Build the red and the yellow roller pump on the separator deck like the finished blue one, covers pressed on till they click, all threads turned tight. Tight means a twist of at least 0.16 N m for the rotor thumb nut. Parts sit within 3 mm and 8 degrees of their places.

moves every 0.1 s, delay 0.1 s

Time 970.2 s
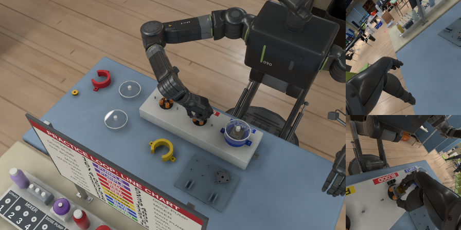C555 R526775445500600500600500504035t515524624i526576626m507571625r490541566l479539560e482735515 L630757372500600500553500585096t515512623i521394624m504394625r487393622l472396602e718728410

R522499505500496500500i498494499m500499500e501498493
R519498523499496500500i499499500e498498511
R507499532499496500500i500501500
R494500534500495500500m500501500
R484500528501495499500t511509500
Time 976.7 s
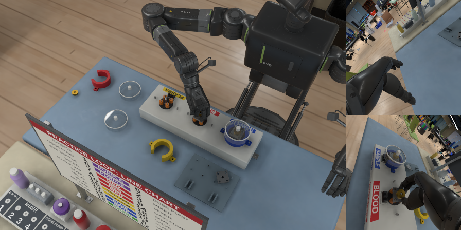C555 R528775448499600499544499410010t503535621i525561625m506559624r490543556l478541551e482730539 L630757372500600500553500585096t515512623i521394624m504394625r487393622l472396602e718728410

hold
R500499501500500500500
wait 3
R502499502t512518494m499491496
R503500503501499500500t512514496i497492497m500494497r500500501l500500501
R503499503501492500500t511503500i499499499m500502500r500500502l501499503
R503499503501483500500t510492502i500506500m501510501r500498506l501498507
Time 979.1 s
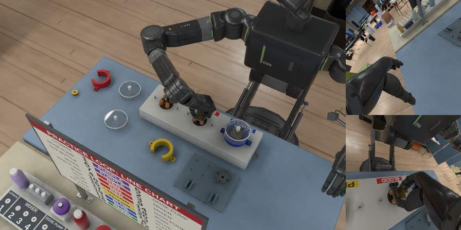C555 R528775448499600500596501527031t515524624i524570625m506570625r490540566l479539560e482735509 L630757372500600500553500585096t515512623i521394624m504394625r487393622l472396602e718728410

Rt500505500i499497500m500495500
Rt500499500i500501500m500495500
R500500501500505500500t500501500i500499500m500499500
R500501501500512500500t501512497i499493499m500494498r500500499l500500499e498497511
R499501501499523500500t502525492i498487497m499490496r500500497l500500497
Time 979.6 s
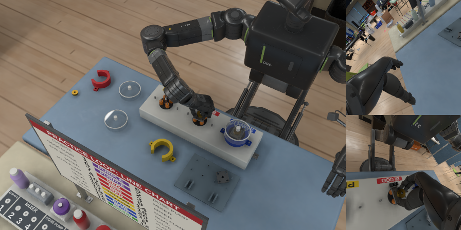C555 R528775448499600500597500525025t515527625i524567626m506564626r490540566l479539560e482735510 L630757372500600500553500585096t515512623i521394624m504394625r487393622l472396602e718728410

R499501501499536500500t504532487i498485495m499486493
R500500501499545500500r500500497
R500500500499548500500t507530488i497485495m500486494r500500497l501501498
R500500500499542500500t511529488l501501498e500492536
R500500500499529500500r500500497l501501498
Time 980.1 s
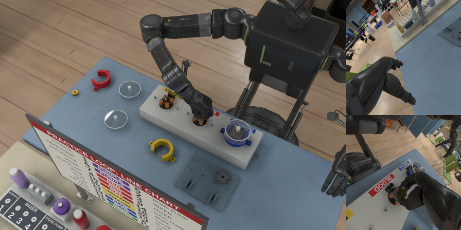C555 R528775448499600500593501464016t508532623i524563625m506562624r490540562l479540556e481734526 L630757372500600500553500585096t515512623i521394624m504394625r487393622l472396602e718728410

R500499500500496500500t515529488r500501497l500500498
hold
Rt515529488i498486495r500501497l500500498
hold
hold
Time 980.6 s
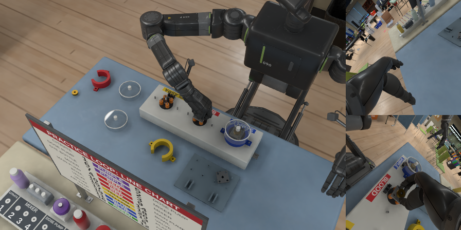C555 R528775448500600500589500455016t510531623i524563625m506561624r490541558l478540553e481733528 L630757372500600500553500585096t515512623i521394624m504394625r487393622l472396602e718728410

Rt514530488i497485495r500501499l500501499
R501500502500502500500
R501499502500506500500
R501499502500510500500t515530487r500502499
R501499502500514500500
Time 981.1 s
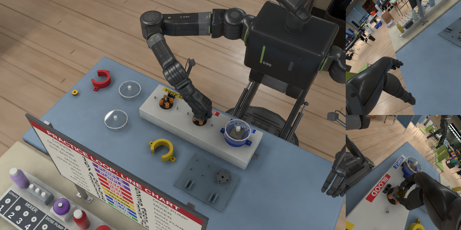C555 R528775448500600500588500452016t511531624i524563625m506561624r490542556l478541552e481732529 L630757372500600500553500585096t515512623i521394624m504394625r487393622l472396602e718728410

R502499502500515500500
hold
R502500503500504500500t516530487i496483494m500492496l500500499
hold
hold
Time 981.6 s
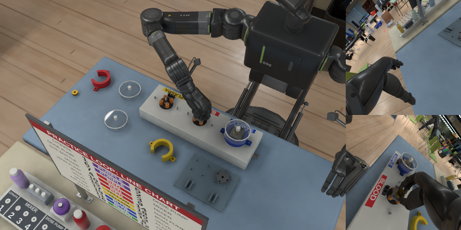C555 R528775447500600500579500439014t511532623i525563625m506558624r490543556l478542551e481732533 L630757372500600500553500585096t515512623i521394624m504394625r487393622l472396602e718728410

R502500503500504500500t517530487
R502499503500509500500
R502500503501514500500
R503500503501516500500t518530486i497482493
R503499503500512500500
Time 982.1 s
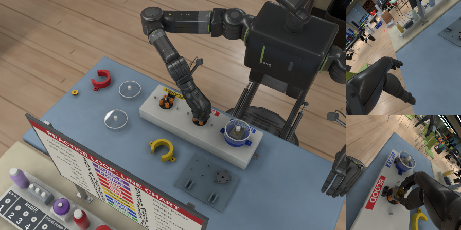C555 R528775447500600500572500431014t511532623i524564625m506558624r490543556l478542551e481732535 L630757372500600500553500585096t515512623i521394624m504394625r487393622l472396602e718728410

hold
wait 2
Rt511516495i497491497m499496498
Rt500499500i500499500m500500501
Ri500501500m500501500
R502498502t501499500i500502500m501502500
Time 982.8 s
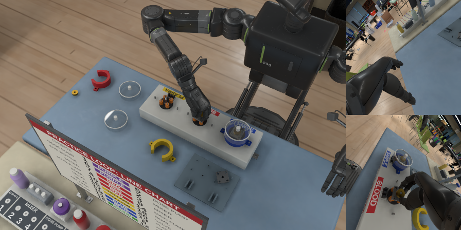C555 R528775448500600500565500424015t509531623i525564625m506559624r490543556l478542551e481731536 L630757372500600500553500585096t515512623i521394624m504394625r487393622l472396602e718728410

R502498502t502499500i500503500
R501497503t502498500i500503500m500503500
R498490505500501501500t504491500i500508500m500511500r500498504l501499503
R492482508t505485500i499512500m500519500
R478478515499503502500t504483501i499516500m500524500r500498507l501498506
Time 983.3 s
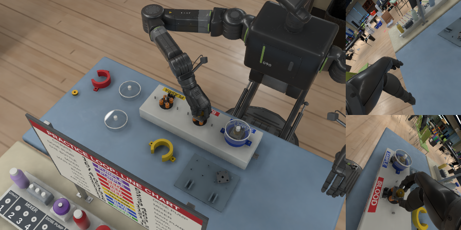C555 R527773449499600500564501423030t512524623i525571625m506568624r490542558l478541552e482731537 L630757372500600500553500585096t515512623i521394624m504394625r487393622l472396602e718728410

R464481522498506502500t502483501i499517500m500520500r500500504l500499503
R454489529498507503500t501484501i499518500m500516501r500500504
R450496532498507503500t500483500i500517500m500513501l500500502
R449500533498507503500t500484499i500512500m500513501r500500502
R448502533498508504500t500490499i500507499r500500502
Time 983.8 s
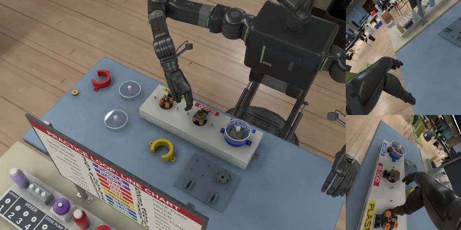C555 R506767461495600497556500417086t515497625i524599626m506597626r490541564l478539557e487727555 L630757372500600500553500585096t515512623i521394624m504394625r487393622l472396602e718728410

R448502533498508504500l500500502
R447503533498507504500r500499501
R448505532498507504500
R449509532499507504500l501500501e513498518
R449511532499508504500e512500516
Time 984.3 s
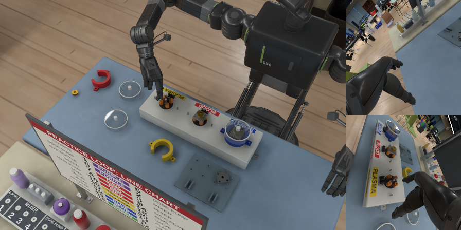C555 R479769478488599494544500410096t515490624i524599626m506604626r490540566l478539559e496724573 L630757372500600500553500585096t515512623i521394624m504394625r487393622l472396602e718728410

R450513531499508504500
R449515531499507505500
R450515531499507505500
R450514531499507505500
R451514531499507504500
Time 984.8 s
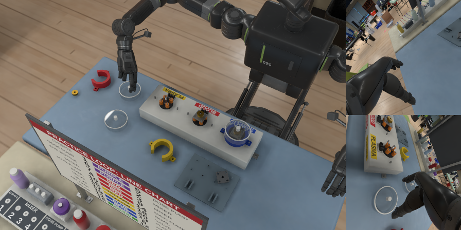C555 R452776495480598494532501405096t515490624i524599626m506604626r490540566l479539560e500723578 L630757372500600500553500585096t515512623i521394624m504394625r487393622l472396602e718728410

R450514530499507504500
R450515530499508504500
R454513528499507504500
R461512524499506504500
R471510518500504503500
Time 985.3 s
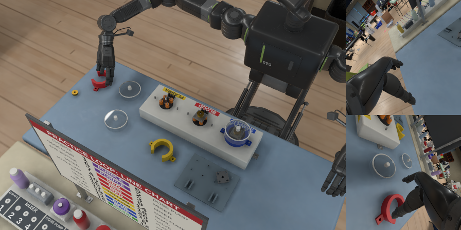C555 R427784510473596494520500402096t515490624i524599626m506604626r490540566l479539560e497724574 L629757372500600500553500585096t515512623i521394624m504394625r487393622l472396602e718728410

R482509511500503503500
R492505505
R498502502
hold
hold
hold
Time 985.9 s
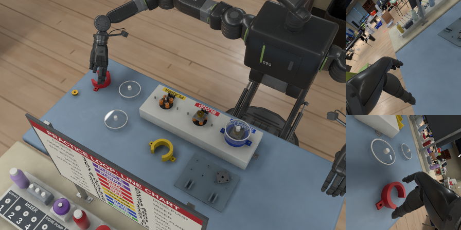C555 R420788514470595495517500401096t515490624i524599626m506604626r490540566l479539560e495725571 L630757372500600500553500585096t515512623i521394624m504394625r487393622l472396602e718728410

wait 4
R501498499
hold
R501498499
hold
hold
R500506499500499500500
R499514498500498500500
R499518498
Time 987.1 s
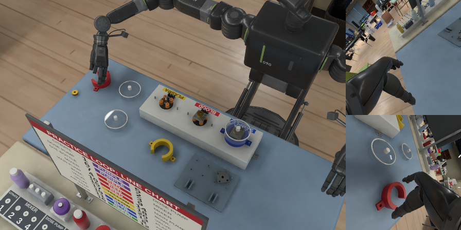C555 R420789514470595495517500402096t515490624i524599626m506604626r490540566l479539560e495725571 L630757372500600500553500585096t515512623i521394624m504394625r487393622l472396602e718728410

R500515499
R500508500
hold
R501499500i500505499
Ri500506498
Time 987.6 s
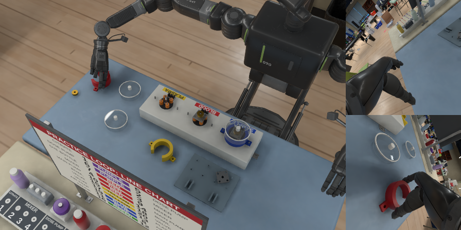C555 R419795514470595495518500402096t515490624i524600626m506604626r490540566l479539560e493726568 L630757372500600500553500585096t515512623i521394624m504394625r487393622l472396602e718728410

Ri500504499
Rt500507500i500496500m500496499
Rt500507501i500493501
Rt500506500i500496500m500496499
Rt500500501i500505498m500494500
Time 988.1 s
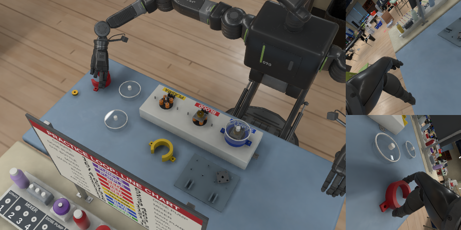C555 R419795514470595495518500402091t515494624i523598627m506600625r490540566l479539560e493726568 L630757372500600500553500585096t515512623i521394624m504394625r487393622l472396602e718728410

Rm500494500
Rm500494501
Rt500501500m500494500
Rm500495500
Rt500504501i500502499m500499500
Rt500512502i500499500m500496500r500500498l500500498
Rt500520503i500495501m500493500r500500497
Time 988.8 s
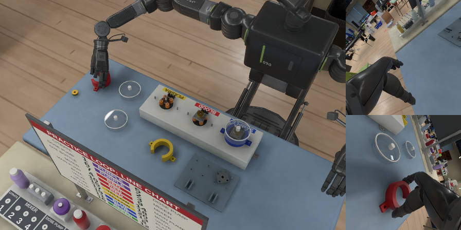C555 R419795514470595495518500402089t515492624i523599626m506593625r490540566l479539560e493726568 L629757372500600500553500585096t515512623i521394624m504394625r487393622l472396602e718728410

Rt500520503m500491499l501500497
Rt500519502i500494501m500489499r500500497
Rr500500497l501500497
Ri500495501
Rr500500497l500500498
Rt501520503l500500498
R501497500r499501497l500500498
R503488498500501500500
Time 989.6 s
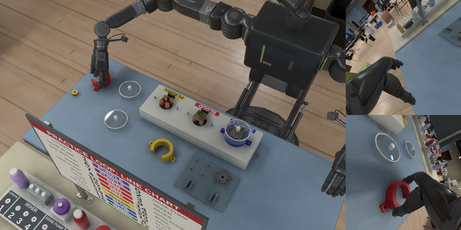C555 R419795514470595495518500402085t515494625i523597627m506592625r491540559l479539554e493726568 L630757372500600500553500585096t515512623i521394624m504394625r487393622l472396602e718728410

R508477495500503500500i500496501l500501498
R522471487500510500500
R536470479501516500500t500520502r500501499e521493528
R544471473500520500500e523489527
R545474471499521500500t500518502r500501499l500501499e518485519
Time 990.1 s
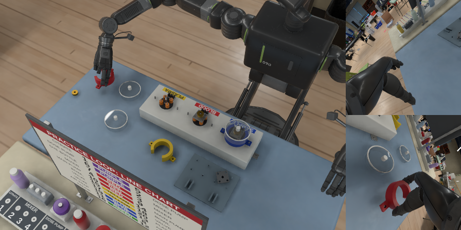C555 R427785509470595499506501400085t515495625i524597627m506593625r490541557l479540552e499724576 L629757372500600500553500585096t515512623i521394624m504394625r487393622l472396602e718728410

R546479471499521499500
R546481470499521499500
R546484471500521499500
R548483469500522499500
R550482467500524500500
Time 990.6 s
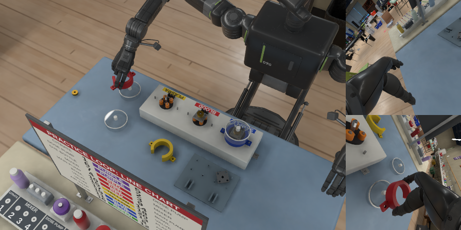C555 R450775495472595510469501405084t515496625i524597627m506593625r490542556l478541551e505717582 L630757372500600500553500585096t515512623i521394624m504394625r487393622l472396602e718728410

R551481466499526500500
R552482466499526500500
R552482466500526500500
R548485469500524500500e461529427
R536490477500518500500e473520435
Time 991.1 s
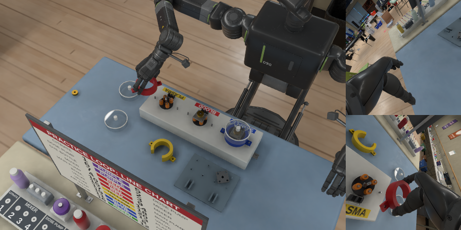C555 R477766478478596520432499427084t515496625i524597627m506593625r490542556l478541551e491725565 L630757372500600500553500585096t515512623i521394624m504394625r487393622l472396602e718728410

R526494484501513500500e483512448
R521496488501510499500e490508455
R520497488501509499500e492496461
R521498487501509499500e494478462
R523497486501511499500t499517502r500501499e496460462
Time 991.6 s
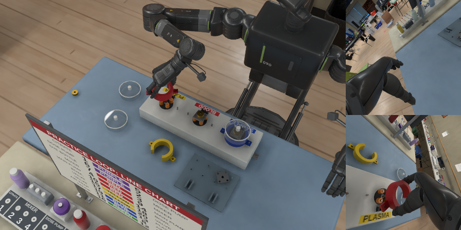C555 R491763469484596524416499446084t515496625i524597627m506593625r490542556l478541551e482731539 L630757372500600500553500585096t515512623i521394624m504394625r487393622l472396602e718728410

R526496485500512500500e501452457
R527496484500513500500e506454453
R529496482500514500500e509460450
R537498477500519500500e517462436
R547501472500523500500e529460426 Le500498500
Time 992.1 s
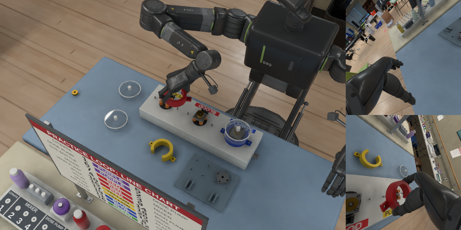C555 R505762461489595528406500465084t515496625i524597627m506593625r490543555l478541551e483710516 L630757372500600500553500585096t515512623i521394624m504394625r487393622l472396602e718728410

R548507471500523500500e538461428
R543514474500521500500e541468439
R530517482499515499500e533480458
R517518492499508499500e521491475
R506511498499503499500e511497488
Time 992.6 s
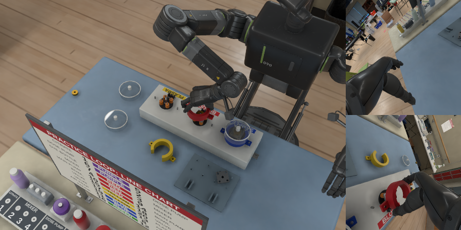C555 R527767447499595530400499501084t515496625i524597627m506593625r490543555l478541551e500693484 L630757372500600500553500585096t515512623i521394624m504394625r487393622l472396602e718727410

R501503500
hold
R500499501 L500499501
R500499501500500500500
hold
hold
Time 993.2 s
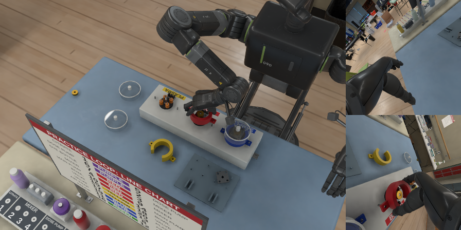C555 R528770446501595530400500504084t515496625i524597627m506593625r490543555l478541551e502692481 L630757372500600500553500585096t515512623i521394624m504394625r487393622l472396602e718727410

hold
hold
R499499502
hold
R499499502
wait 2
R499499504499502500500e500495503
R498500506498503499500i498496501m501489500e500494505
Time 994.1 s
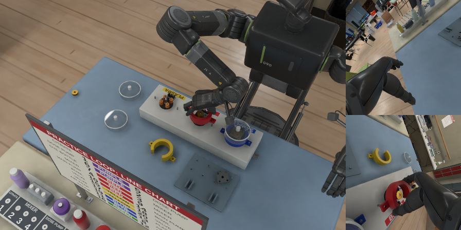C555 R528770447501595530400500504084t515496625i524597627m506593625r490543555l478541551e502692481 L630757372500600500553500585096t515512623i521394624m504394625r487393622l472396602e718727410

Re500495504
hold
hold
hold
hold
hold
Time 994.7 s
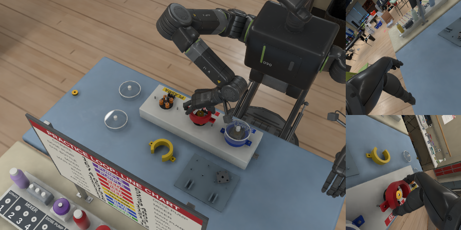C555 R528771448502596528400501506085t515496625i523598627m507593626r490543555l478541551e502690483 L630757372500600500553500585096t515512623i521394624m504394625r487393622l472396602e718727410

hold
R500500502
R500502502501500501500
R500503502
R500504501
R500504501
R500505501
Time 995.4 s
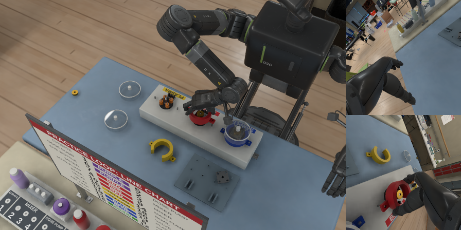C555 R528773448502596529400500506085t515496625i523598627m507593626r490543555l478541551e502691481 L630757372500600500553500585096t515512623i521394624m504394625r487393622l472396602e718727410

R500505501
R500504501
R500504501i500496501m499488499
R500504501
R500504502
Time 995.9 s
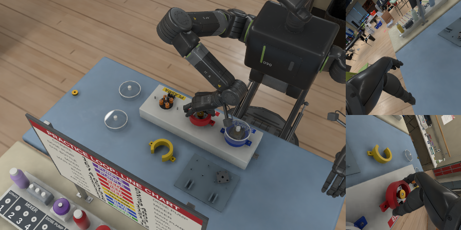C555 R528775448502596529400500506085t515496625i523598627m506593626r490543555l478541551e502693480 L630757372500600500553500585096t515512623i521394624m504394625r487393622l472396602e718727410

R499504502
R499505501
R500505501
R500498501
hold
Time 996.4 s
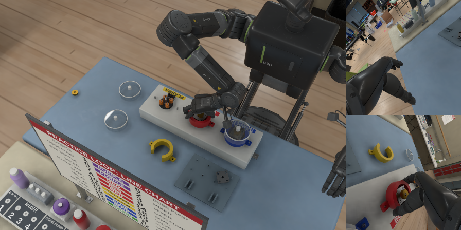C555 R528778448501596529400500506084t514496625i523598627m506593625r490543555l478541551e502694479 L630757372500600500553500585096t515512623i521394624m504394625r487393622l472396602e718727410

hold
hold
hold
hold
R500499502500501500500
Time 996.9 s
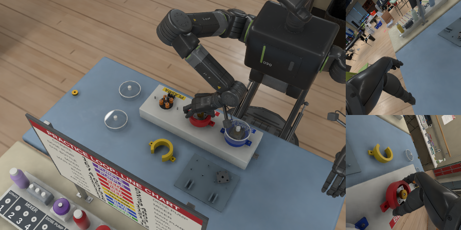C555 R528777448502596529400500506084t514496625i523598627m506593625r490543555l478541551e502694479 L630757372500600500553500585096t515512623i521394624m504394625r487393622l472396602e718727410

R499499502
R498499502
R498499501
R500499500
R501500500
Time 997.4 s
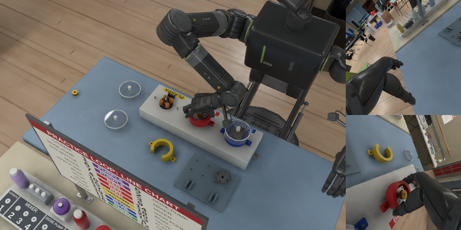C555 R528777448502596529400500507085t514496625i523597627m506593625r490543555l478541551e502694480 L630757372500600500553500585096t515512623i521394624m504394625r487393622l472396602e718727410

Rt502517502m500488500
R502499501
R502498502
R501498503
R500498504
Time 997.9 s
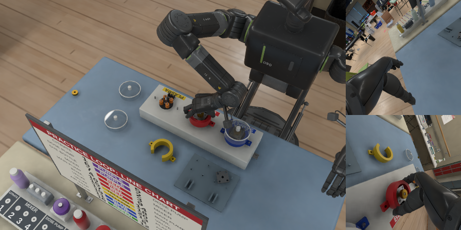C555 R528777448501596529400500506084t514497625i523598627m507594626r490543555l478541551e502694479 L630757372500600500553500585096t515512623i521394624m504394625r487393622l472396602e718727410

R499498503
R498499502
R498500501
R499502500
R500503500
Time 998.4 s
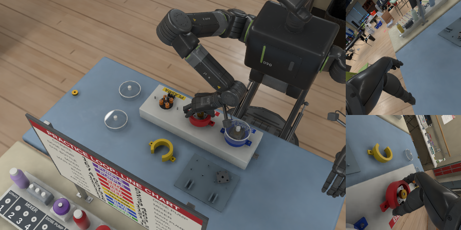C555 R528777448502596529400500506085t515496625i523598627m507593626r490543555l478541551e502694480 L630757372500600500553500585096t515512623i521394624m504394625r487393622l472396602e718727410

R500503501
R500502501
R500502501
R500503501
R500503501
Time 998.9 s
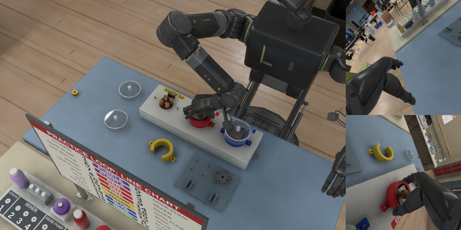C555 R528779448502596529400500506085t514496625i523598627m507593626r490543555l478541551e502695479 L630757372500600500553500585096t515512623i521394624m504394625r487393622l472396602e718727410

hold
hold
Rt503516502
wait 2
R500499502500500500500t501508502i500498501m500494500
Rt499500500i499500500m500499500
Rt500499500i500501500m500501500
R500498501i500502500m500502500
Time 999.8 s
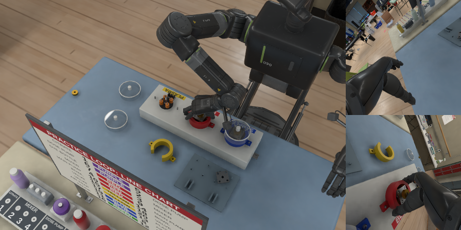C555 R528780448501595530400500506087t515494625i524598627m507593626r490543555l478541551e502695478 L630757372500600500553500585096t515512623i521394624m504394625r487393622l472396602e718727410

Rt500499500m500502500
R500497501
R499493501
R499488501t500501500i500499500
R500486501m500504500r500498502l500499501
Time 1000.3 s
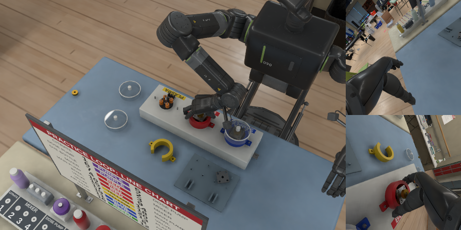C555 R528778448501595530400500506090t515493624i524600626m507596626r490543555l478541551e502695479 L630757372500600500553500585096t515512623i521394624m504394625r487393622l472396602e718727410

R500487501t500499500i500501500m500506500r500499504l500499503
R500492502i500502500r500498507l501498506
Ri500502499
Rt500499500
Rr500500502l500500502
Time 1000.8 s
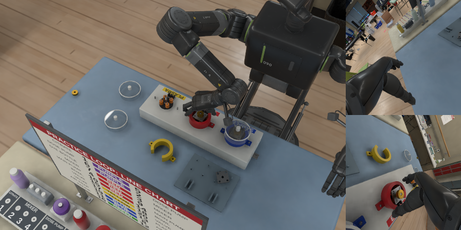C555 R528774448502595530400500506094t515492624i524600626m507602626r490540562l479539556e502692481 L630757372500600500553500585096t515512623i521394624m504394625r487393622l472396602e718727410

Ri500504499m499501499r500500502l500500502
R496495501t500506500i500501498m499496499r500500503l500500503
R488487502499500500500t500511500i500495498m500490499
R476480503497500500500t500512500i500491499m500488500
R464478506496500500500t500511500i501489500m500487501
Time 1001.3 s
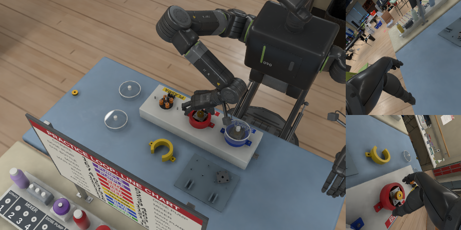C555 R526772448501596529400500506085t515497625i523596626m506598625r490540566l479539559e501691483 L630757372500600500553500585096t515512623i521394624m504394625r487393622l472396602e718727410

R453485507495500500500t500512500i501487500m500488500e481496542
R446498508495499501500t500512500i500488500m500488500e480504542
R442508508494499501500t500511500i500488500m500488500e479512542
R440512508494499501500t500510500i500488500m500488500e480517542
R440512508494499501500t500509500i500488500m500489500e483519540
